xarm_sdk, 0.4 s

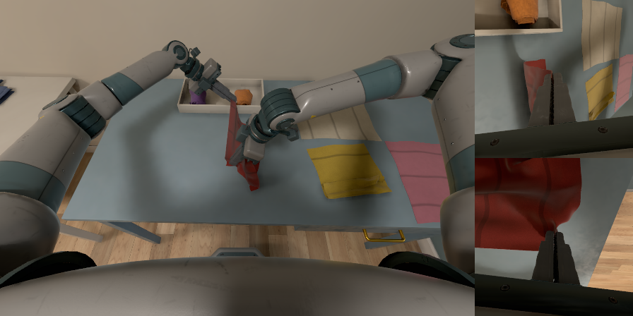R 446 11 984, 6 39 -92, -99 15 0, 3. L 737 20 983, 5 -69 -72, 5 -72 69, 2. Base. Head 0 58. Camera 126 0 1516, 53 0 -85, 0 -100 0
right.set_servo_cartesian([446.1, 10.6, 984.2, -179.8, 23.4, -98.7])
right.set_gripper_position(17)
left.set_servo_cartesian([737.1, 20.0, 983.2, 136.1, 0.2, 4.1])
left.set_gripper_position(15)
base.move(0.0, 0.0, 0.0)
head.move(0.0, 58.0)

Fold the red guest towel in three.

right.set_servo_cartesian([446.3, 62.5, 938.5, -180.2, 15.3, -96.0])
right.set_gripper_position(11)
left.set_servo_cartesian([737.1, 70.4, 937.0, 137.1, 0.2, 7.0])
left.set_gripper_position(35)
base.move(-0.1, 0.0, 0.0)
head.move(0.1, 57.9)
